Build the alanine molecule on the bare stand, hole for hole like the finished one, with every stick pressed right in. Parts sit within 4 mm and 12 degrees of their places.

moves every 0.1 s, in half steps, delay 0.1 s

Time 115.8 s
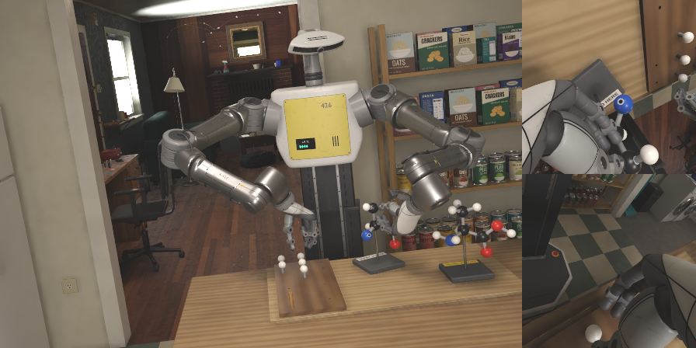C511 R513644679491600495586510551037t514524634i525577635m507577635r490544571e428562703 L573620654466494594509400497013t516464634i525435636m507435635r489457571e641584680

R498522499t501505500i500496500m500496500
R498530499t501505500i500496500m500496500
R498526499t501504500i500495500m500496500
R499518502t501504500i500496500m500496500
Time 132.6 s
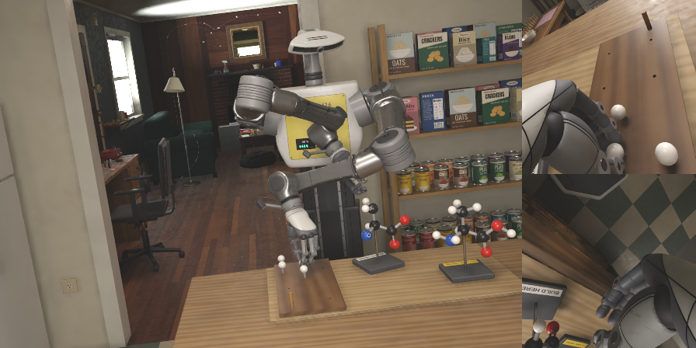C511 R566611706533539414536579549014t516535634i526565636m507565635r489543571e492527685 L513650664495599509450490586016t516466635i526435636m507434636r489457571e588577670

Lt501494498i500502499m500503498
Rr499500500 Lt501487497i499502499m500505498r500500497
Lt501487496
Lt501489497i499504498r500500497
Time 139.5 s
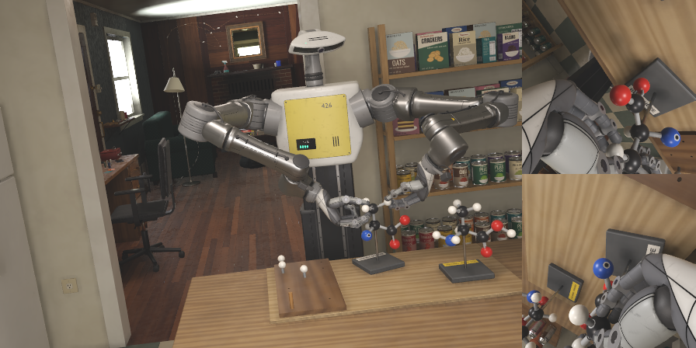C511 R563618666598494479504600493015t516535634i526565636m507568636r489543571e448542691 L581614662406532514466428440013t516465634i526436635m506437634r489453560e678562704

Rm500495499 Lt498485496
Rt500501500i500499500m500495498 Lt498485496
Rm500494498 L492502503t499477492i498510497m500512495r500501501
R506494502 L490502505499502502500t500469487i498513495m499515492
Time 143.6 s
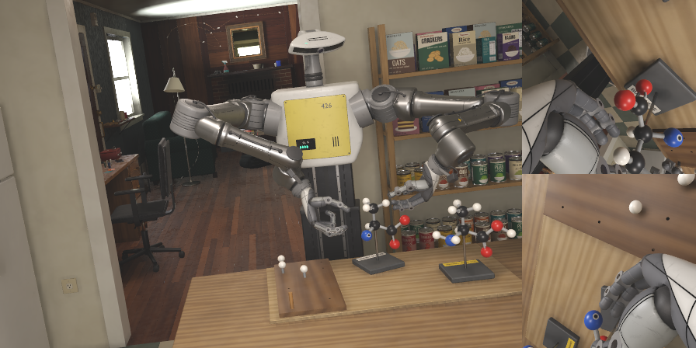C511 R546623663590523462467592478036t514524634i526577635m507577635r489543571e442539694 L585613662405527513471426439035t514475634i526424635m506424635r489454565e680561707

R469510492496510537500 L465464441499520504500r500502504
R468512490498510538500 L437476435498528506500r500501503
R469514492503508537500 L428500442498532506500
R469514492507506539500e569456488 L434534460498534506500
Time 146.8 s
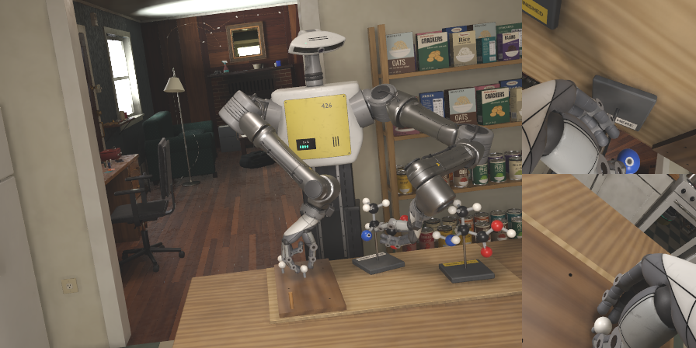C511 R513651651511599500401511499021t515531634i526569635m507567635r489543571e481539684 L570634650419519555454422459027t515471634i525427635m507427635r489457571e649583684

Rt501503500i500496500m500495500 Lt500501500m500499500
Rt500499500i500495500m499500500 Li500499500
Ri500495500m500501499 Lr500500501
Rt500501500i500499500m500498499 Lt500501500
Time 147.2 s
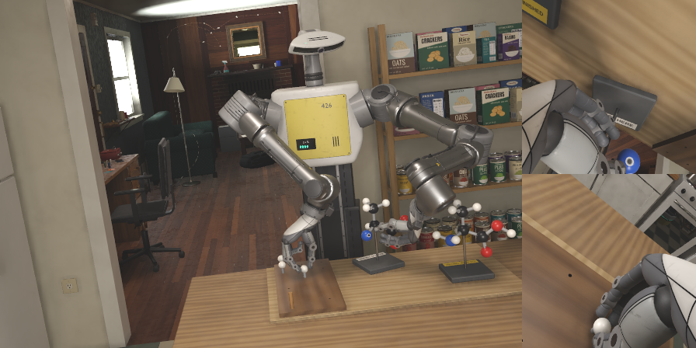C511 R513650651511599500401511499016t515532634i526564635m507564636r489543571e481539684 L570634650419519555454422459026t515470634i525428635m507428635r489456571e649583684

Rt501508498i499499499m500495498
Rt501511498i499499499r500500497
Rt501510498i499498499
R499496502t501510498i499496499m500495499r500500497
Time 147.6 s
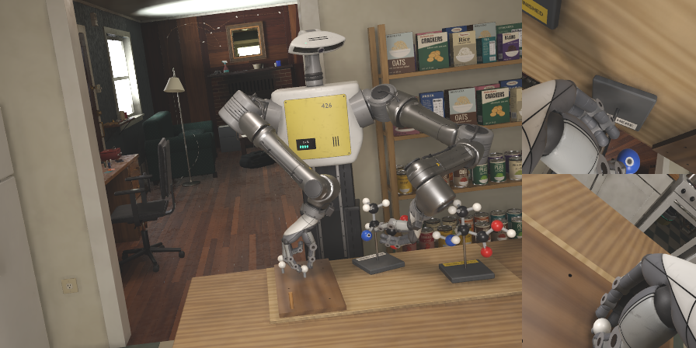C511 R513650651511599500401511499015t516533634i526564635m507563635r489543570e481539684 L570634650419519555454422459027t515471634i525428635m507428635r489456572e649583684

R499488502t501510497m500494498r500500497
R497480503t501510498r500500497
R497474503t501509497i499495498r500500497
R501468503500502496500t500509497r500501497
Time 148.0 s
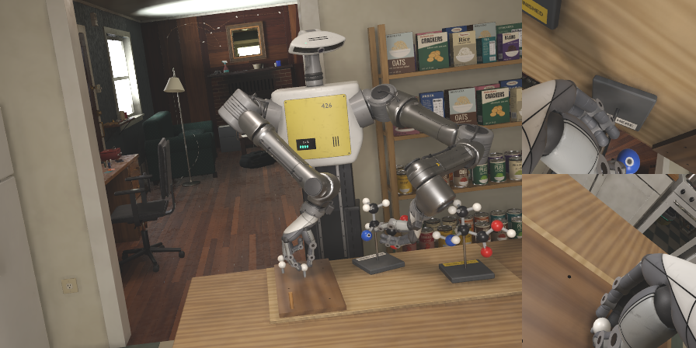C511 R513649651511599500401511499014t516534634i525564636m507563636r489543566e480537684 L570634650419519555454422459027t515471634i525428635m507428635r489456572e649583684

R507460505499502487500t500509497r500501497
R512458509498504478500t500510498r500501497
R517466511497504469500t501511497
R521478512496506464500t501513497m499493497r500501498
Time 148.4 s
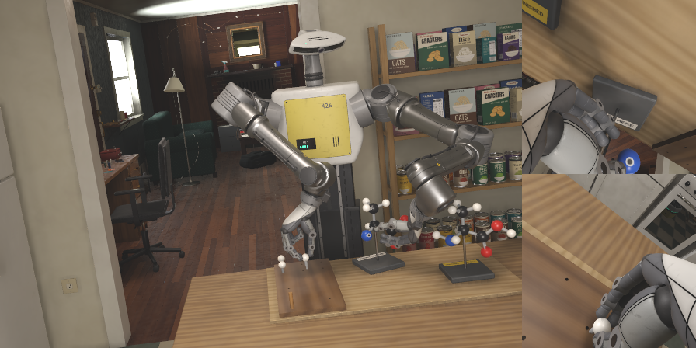C511 R515641651519598499402519500014t516533634i525563635m507562635r489544562e475531685 L571634650419519555454422459027t515471634i525428635m507428635r489456572e649583684

R521484512497506463500t501514496i499495498e440502511
R524486511498506461500t501514496i499494498r500502499e439506513
R523488513498504461500t501514496
R523490513498504461500t500514496
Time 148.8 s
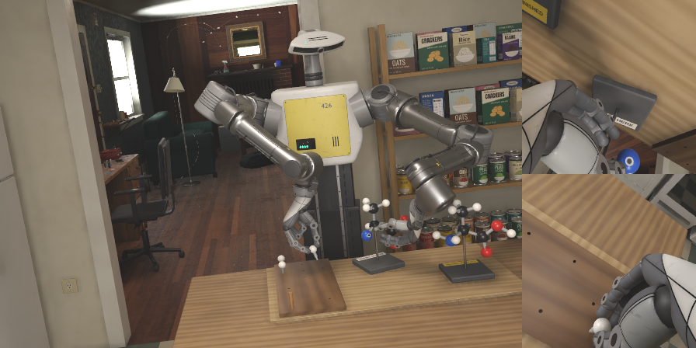C511 R521637653544590495410544504013t516534634i525563635m506562635r489546560e462530688 L570634650419519555454422459027t515471634i525428635m507428635r489456572e649583684

R525490514496506460500t500514496
R525490514495506462500t500514496
R525488514495506462500t500513496m500492496
R525490514498506461500t500513496
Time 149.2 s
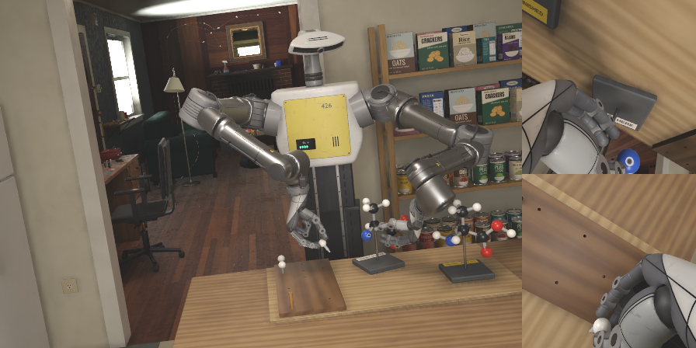C511 R527634655567574491426567505013t516534634i525563635m506562635r489547560e449534691 L570634650419519555454422459027t515471634i525428635m507428635r489456572e649583684

R525492514498506461500t500514496
R525492514496506460500t500514496
R525492514496504460500t500514496
R525492514497504463500t500514496
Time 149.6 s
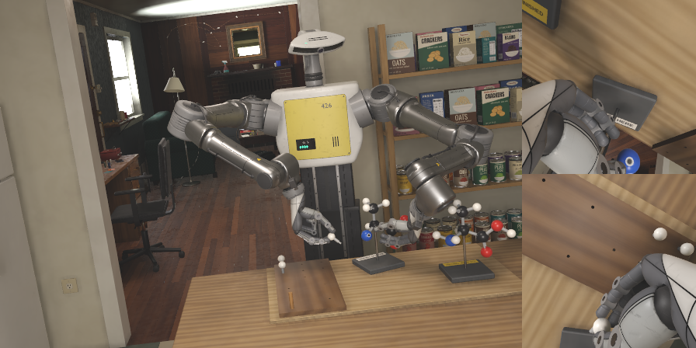C511 R534632657584553486448585506013t516534634i525563635m507562635r489547560e438542696 L570634650419519555454422459027t515471634i525428635m507428635r489456572e649583684

R524494511496504464500t500514496
R522494510497504469500t500514496
R515496510499504476500t500514496
R510498508498504484500t500514496
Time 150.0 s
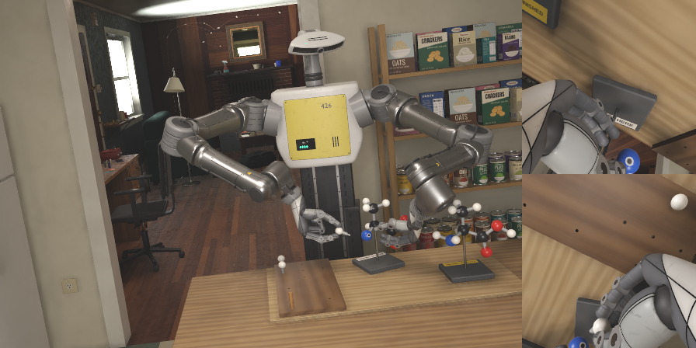C511 R540629659594530483471595506013t516534634i525563635m507562635r489547560e430554700 L570634650419519555454422459027t515471634i525428635m507428635r489456572e649583684

Rt500514496
Rt500514496
R501498503t499514496i499495499
Rt499514496
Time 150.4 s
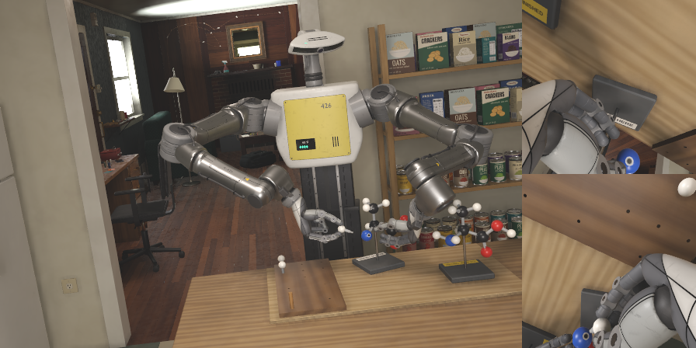C511 R541629659595523481477597505013t516534634i525563635m507562635r489547560e429558702 L570634650419519555454422459027t515471634i525428635m507428635r489456572e649583684

R501498503501498498500t500515495i499494498 L497498503
R506502502t499515495 L492498505
R512504502501498498500t499515495 L486498510
R516504502499498497500t499515496m499492496 L480496512
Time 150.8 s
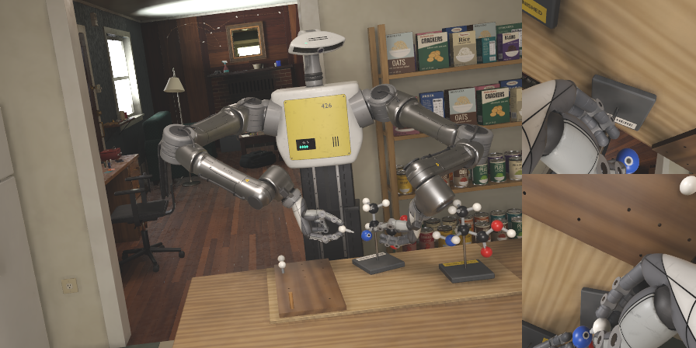C511 R542629659596523482478597506013t516534634i526563635m507562635r489547560e429559702 L570634650419519555454422459027t515471634i525428635m507428635r489456572e649583684

R516504504t499515496 L480496512
R514504503501498498500t499515496 L486496510
R512504502t499515495 L491498507498500499500
R508504501t499515495 L494498504
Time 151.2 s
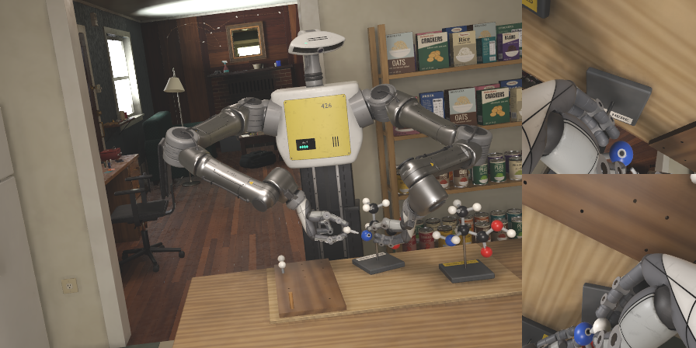C511 R545630659596521483479598505013t516534634i526563635m506562635r489547560e431561701 L566633652419519555454422459027t515471634i525428635m507428635r489456572e648583683

R506500500t499515495 L495496502
R506500502t499515496 L495496502
R506500502t499515496 L495496502
R506500502t499515496 L494496504
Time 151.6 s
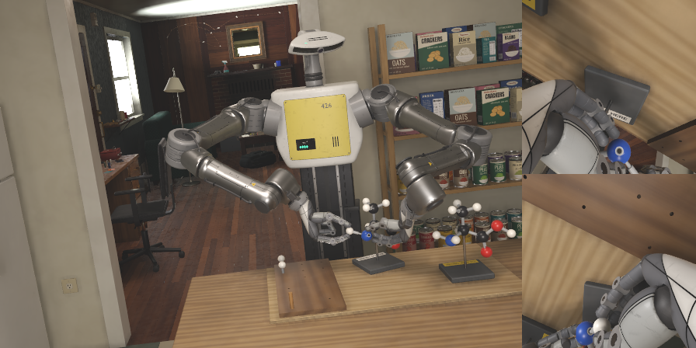C511 R547631659596521484480598505013t516534634i526563635m506562635r489547560e432562700 L565633652419520555453421459027t515471634i525428635m507428635r489456572e648583683

R506500502t499515495 L492494503
R507502503t499515495 L492494503
R510502502t499515495 L490494505m500502500
Rt498515495m500493497 Lm500504500
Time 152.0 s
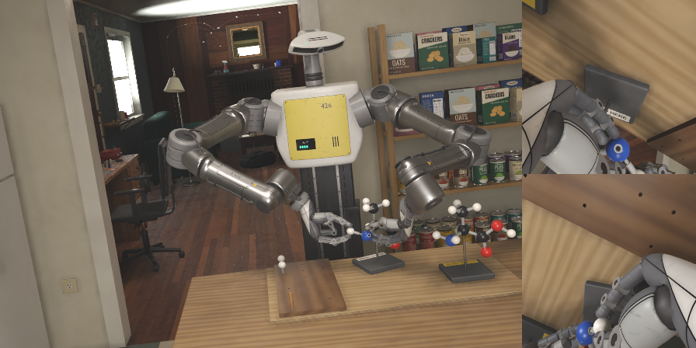C511 R547631659596521484480598505013t516533634i526563635m506561634r489547560e433562700 L565633652419520555453422459028t515471634i525428635m507425635r489456572e647583683

Rt498515495 L492496505
Rt498515496 Li500501500m500506500
Rt498515496 Lm500507500
R504500501500498500500t499521493i499493497m500491496 Lm499508499
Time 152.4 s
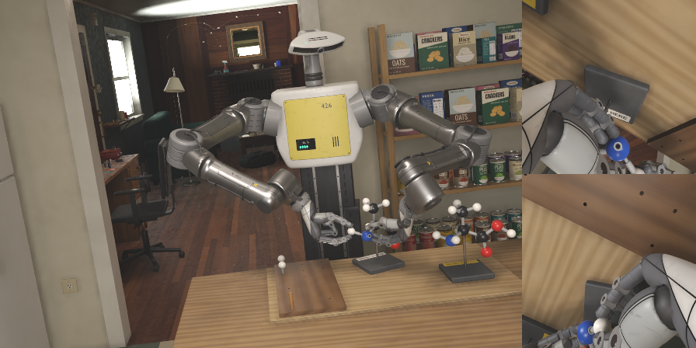C511 R548631658596521483480598506013t516533634i525563635m507561634r489547560e433562699 L565633652419520555453422459030t515471634i525427635m507424636r489456572e647583683

R505498498504492501500t501531488i498488496m499486494 L490494505
R508498497506486502500t501532487i498488495m499486493 L485494505i500502500m499509498
R510500497t501532487 L485492505m500510498
R513502501t500531488 L483492504m501511497
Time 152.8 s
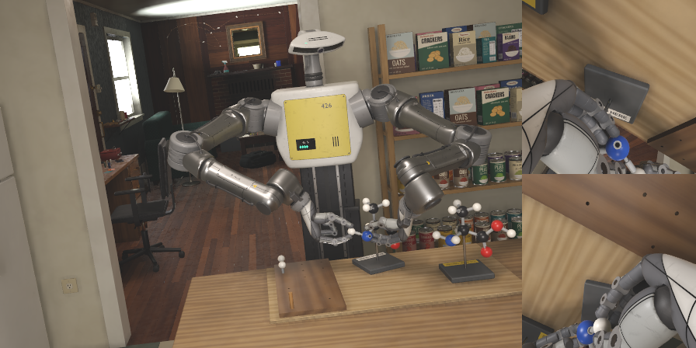C511 R548631658597522489478597507012t516534634i526562635m506561634r489547560e434565699 L564633652419520555452422460030t515471634i526426636m506424637r489456572e647583683

R516502502t500531488 L481490504m501512497
R519504501t500531488 L479490505i499504499m501513496
R521504502t503532487i497487495 L477490504i499505499m500514495
R520506503t504532487 L476490506i499507499m500516495
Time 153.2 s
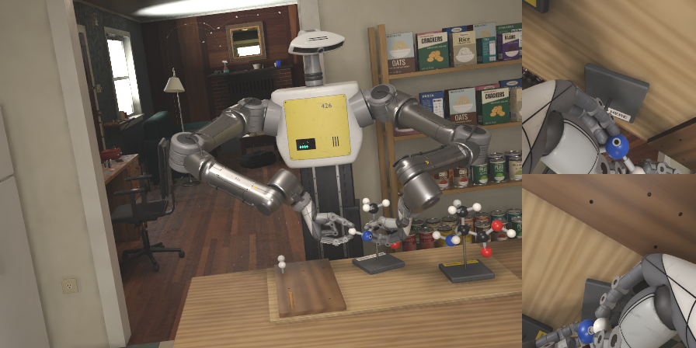C511 R549631657597522490478597506012t516534634i526562634m506561634r489547560e434566699 L564632652420521556452422460032t515471634i527424636m506422637r489456572e647583682

R520506503t504532487 Li498508499m500518494
Rt504532487 L481492506i498510499m501519494
R515504506t504533487e517498489 L488494504m500520493
R510502506t504533487e511500494 L495498502i498512498m500521493
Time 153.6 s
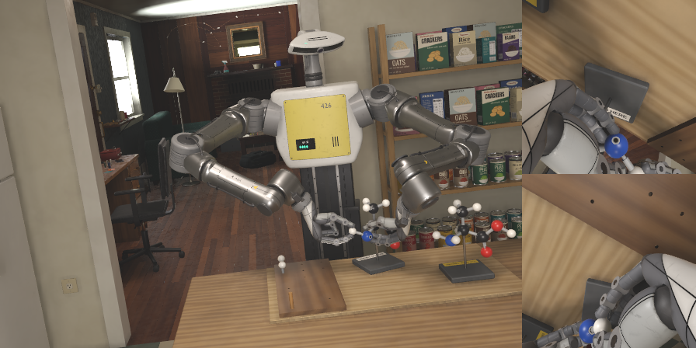C511 R549631657597522490478597506012t516533634i526561634m506560633r489547560e435566699 L564632652420522556451423460033t515471634i527423636m506421637r489456572e647583682

R506502507t504533487e508500495 L504500500m500521492
R502500505t504532487e505504498 L507500498i498510498m500520492
Rt503532488 L504498500
Rt503531488i496486495m499486493 Li499503499
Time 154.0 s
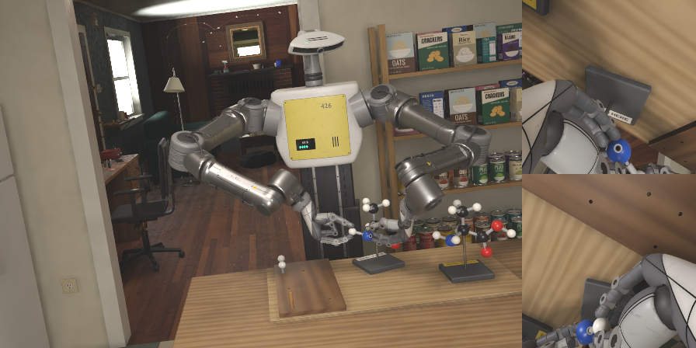C511 R548631658597522490478597506011t516534634i526562635m506561634r489547560e434564699 L565634652419520556452422459024t515471634i525432635m507430635r489456572e648583683

Rt503531488 Li500498500m500509496
Rt503530488i496485494 Li501496500m500494502
Rt503530488 Li501496501m500486505
R507500505t503530488 Li501496501m500486505
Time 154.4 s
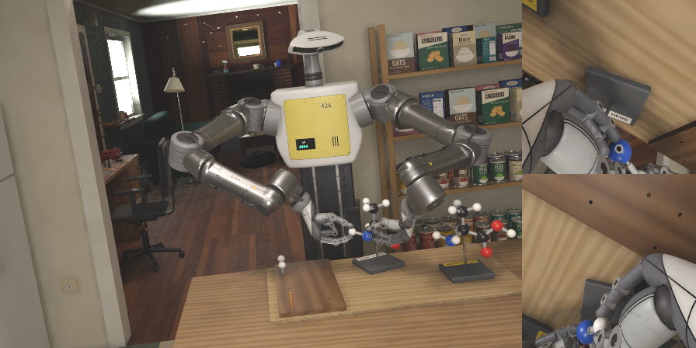C511 R548631657597522490478597507011t516535634i525563635m506561635r489547560e434564699 L565633652419520555453422459018t515471634i525432634m507442630r489456572e648583683

R505502508497504497500t503530488 L499498504t500502500i500495501m500485505
R504504512495510492500t503530488 L499498502m501487504
R503508514492514486500t503530488 Lm501488504
R501508513492516486500t502529488 L502500501m501495502
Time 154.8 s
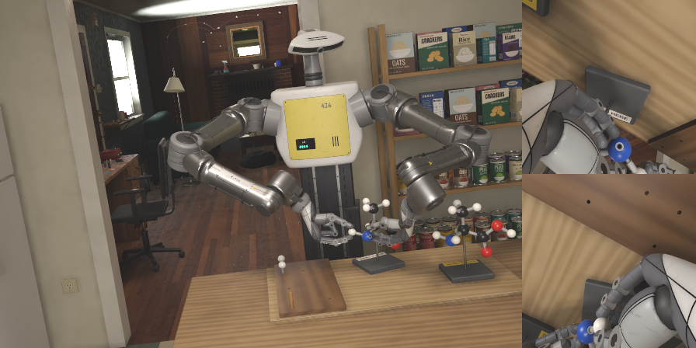C511 R548632658597520486481598506011t516535634i525563635m505561635r489547560e433565700 L565633652419520555453422459029t515472634i525426635m506427634r489456572e648583683

R501504513492514486500t502529488 Lm500502500
R501502513495508492500t502529488 Lm500504499
R500496504500498500500t502526490i498485494m500487493
R501490498506488511500t502529488i497484493m500485492
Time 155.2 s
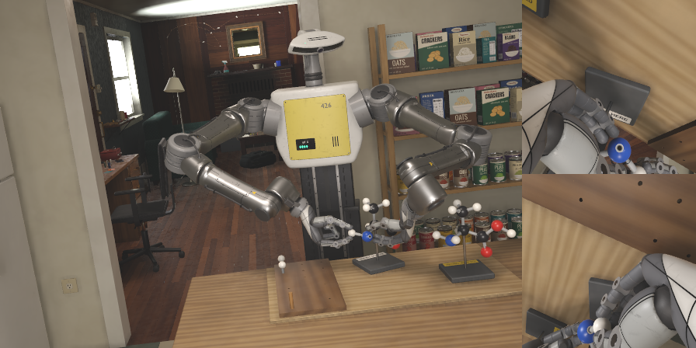C511 R548633660597510477490599502011t516535634i525563635m505561635r489547560e431566701 L566633651419519555453421459032t515473634i525426636m507424636r489456572e648583683

R502488494510484514500t502529488i497484493
R502490494508486514500t502529488
R503492499503490508500t502529488 L499498504
Rt502529488
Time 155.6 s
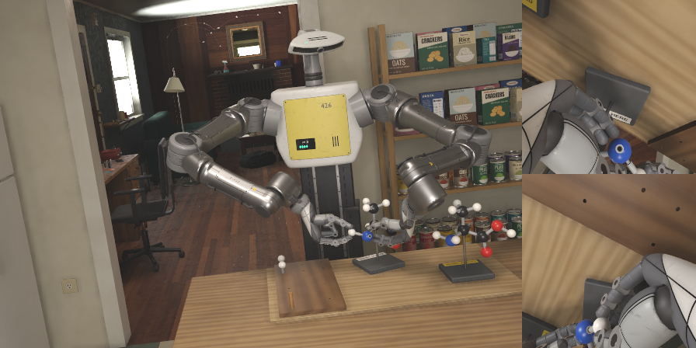C511 R548632659597520486481598506011t516535634i525563635m505560635r489547560e433565700 L566633651419519555453422459032t515473634i525426636m507425635r489456572e648583683

Rt501529488
Rt501529488
R501498503t501529488
R500496500503494503500t501529488 L499498504
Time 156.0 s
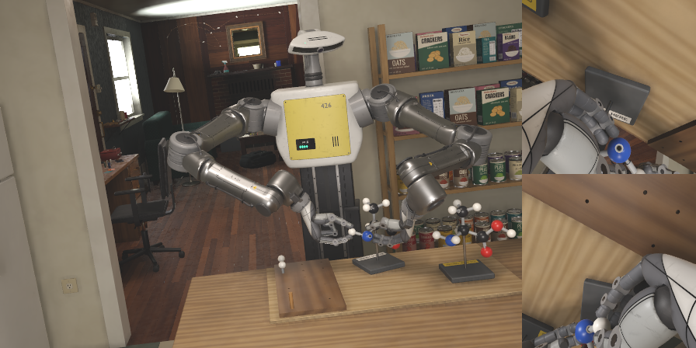C511 R548632659597521488480598506011t516535634i525563635m505560635r489547560e433565700 L566633652419519555453421459032t515473634i525426636m507425635r489456572e648583683

R500494496505488504500t501529488 L494498504
R501496496505488504500t501529488 L492496503
R502498501504490501500t501529488 L490494503
R503498503t501529488 L489492502m500501500
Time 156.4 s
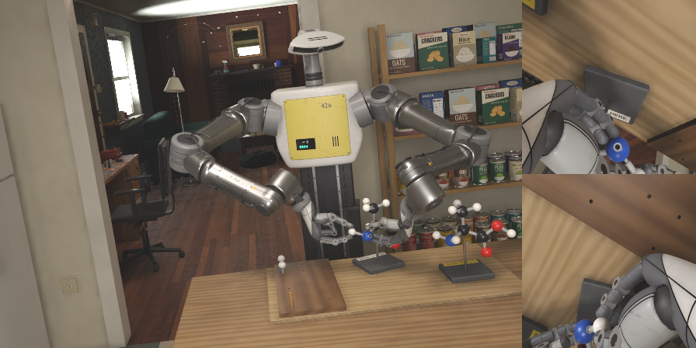C511 R548631658597524495477597507011t516535634i525563635m505560634r489547560e435565699 L565633652419520555453422459032t515473634i525426636m507424635r489456572e647583683

R505500504t500529488 L488492504m500503500
R507500503500500500500t500529488 L486492503
R510502502t500529488 L485492505m499506499
R512502502t500529489 L485492505m499508498
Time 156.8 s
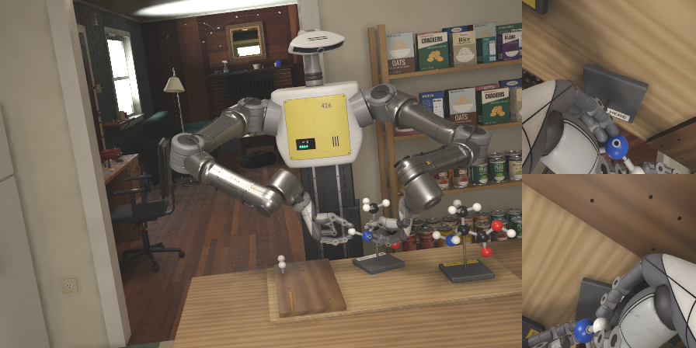C511 R548631658597524497476597508011t516534634i525562635m505560634r489547560e435566699 L564632652419520555452422459035t515473634i525423636m507420636r489456572e647583683

R512502502t500530488m500487493 L485492505i500503499m499510498
Rt500530488 L486492503i500505499m500511498
Rt500530488 Lm501513497
Rt500530488 Li500507499m501514497
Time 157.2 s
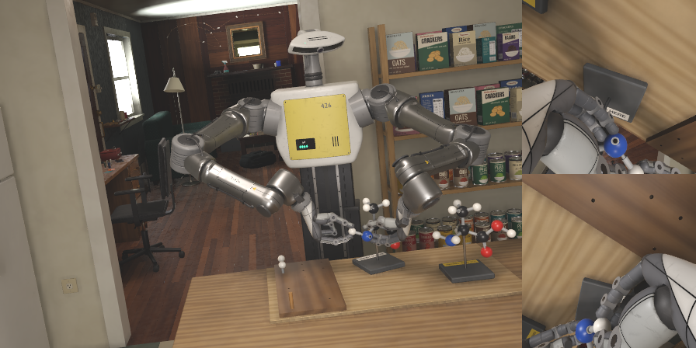C511 R548631658597524496477597508011t516534634i525562634m505559634r489547560e435566699 L564632652420521556452422460037t515473634i526422636m506419637r489456572e646583682

Rt500530488 Li499507499m501515496
Rt500530488 Li499508499m500516496
R511504504500500500500t500530488 L487492501m500517495
R510504506t499530488 L487490501i498508499m500518495
R510504508499502497500t504532487i498487495m501488494 Li498508499m500519494
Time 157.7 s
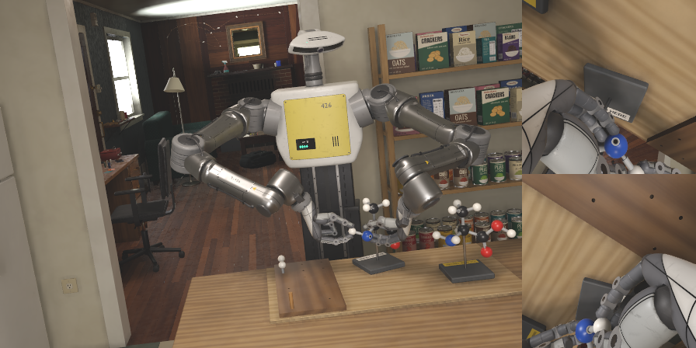C511 R548631657597524496477597508011t516534634i525562634m505559634r489547560e435566699 L564632652420521556452422460035t515473634i526423636m506420637r489456572e646583682

R510506508t504532487 L485488501i498509499m500520494
Rt504532487 Lm500521493
R510504506500500500500t503532487
Rt503532487 Li498509498m500522492
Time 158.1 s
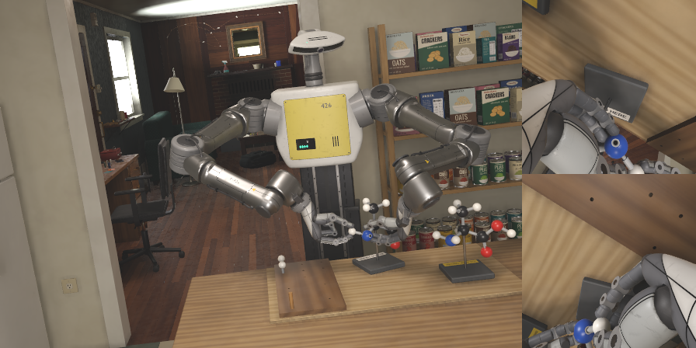C511 R548631658597522495478597507011t516534634i526562634m506559634r489547560e434567699 L564632651420521556452422460035t515473634i526424636m507420637r489456572e646582682

Rt503531487 Lm500523491
Rt503532487 Li498509498m500524491
Rt503531487 Lm500524491
Rt503531487 Lm500524490
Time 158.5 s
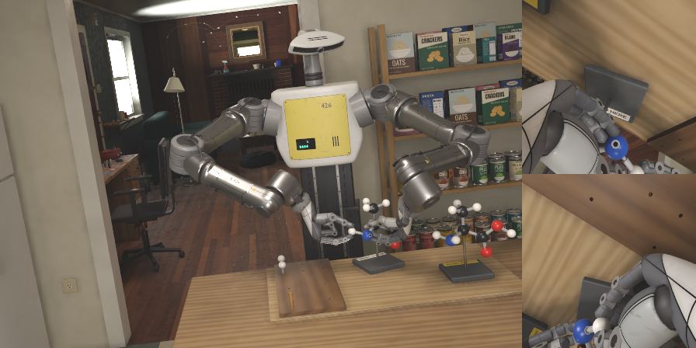C511 R548631658597522495478597507011t516534634i527562634m506559634r489547560e434567700 L564632652420521556451422460034t515473634i526425636m507421636r489456572e646582682

Rt503531487 Li498509498m499525490
R509504504502496505500t503531488
R510502502505492508500t503531488 Lm499525489
R508500501506490513500t503531488 L484490502i499507498m499525489
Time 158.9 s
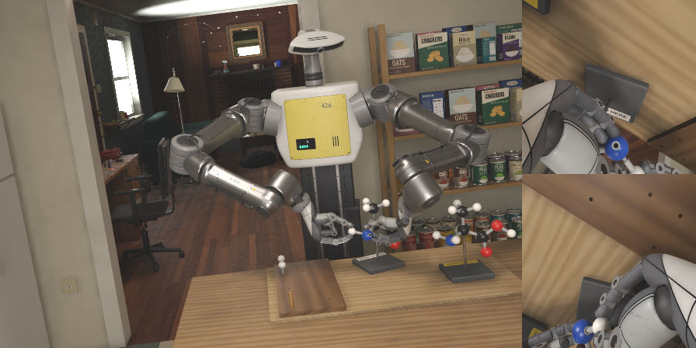C511 R548631658597523495478597507011t516534633i527562634m506559634r489547560e434567699 L564632652420521556451422460032t515473634i525427635m507423636r489456572e646582682

R508500501506490513500t503531488 L486492503m499525489
R507502503506490513500t503531488 Li499506499m499525489
R507502503505492510500t503531488 L487490501m499525489
Rt503530488i496486494 L487490501i499504500
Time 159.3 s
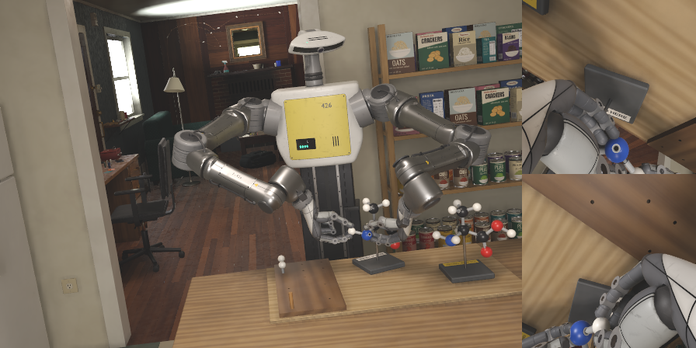C511 R548631658595530503470595509010t516535633i527562635m506559635r489547560e438563697 L564632652420521556452422460030t515473634i525429634m507425635r489456572e646583682

Rt503530488 Li499503499
R507504505501498503500t503530488i496485494 Li499502500
Rt503530489 Li500501500
Rt503529489 Li500500501
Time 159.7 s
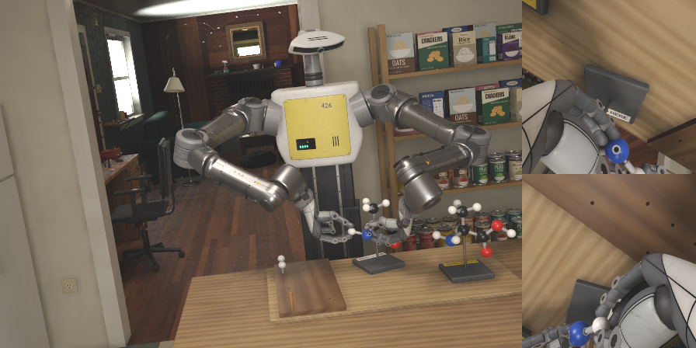C511 R548631658595532505467594510010t516535633i526563635m506560635r489547560e439562696 L564633652420521556452422460029t515473634i525430635m506426635r489456572e647583682

Rt503529489
R509502505500500504500t503529488m500487492 Li500499500m500522490
R512500502502498507500t503529488 L482490502i500497500
R515500501502498507500t503529488 L480490501m500519492
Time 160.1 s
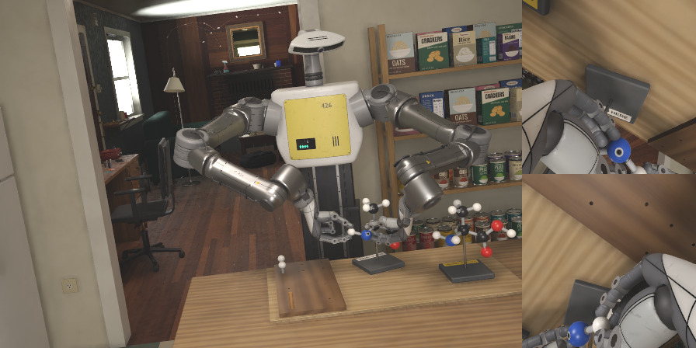C511 R548631658594534505466594510010t516535633i526563635m506560635r489547560e439562696 L565632652420521556452422460027t515473634i525430635m506429633r489456572e647583682

R515500499502498505500t503529488i496485494 L479488498i500497500m500519493
R517502500t503529489 L477488500i500498500m499518494
R519502501501498503500t503528489i496484494 L475488499
R521504502t503528489 L474488501m499519494
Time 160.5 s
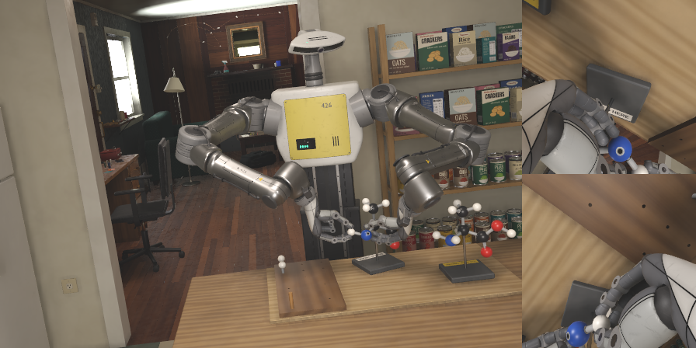C511 R548631658593537506463592511011t516537633i527565635m507562635r489547560e441560694 L565632652420521556452422460030t515473634i525426635m508428633r489456572e646582682

R521504502t503528489 L473488503m499519494
Rt503527489 Li500501500m499520494
Rt503527489
R518502505t503527489 L477494504i500503500m500521494
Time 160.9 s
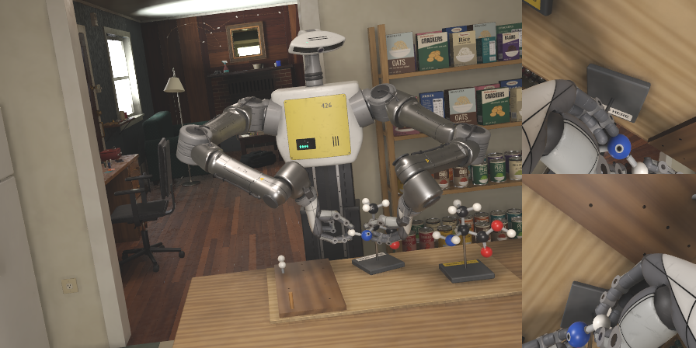C511 R548631658592538507462592511010t517538632i527566636m508562635r489547560e442560694 L564631651420521556451423460032t515473634i526424635m507425634r489456572e646582682

R513500505t503527489 L481496506m500522494
R509500505t503527489 L485500505i500504500
R507500505t503527489 L488500504
R507500505t503527489 L486498503m500519494
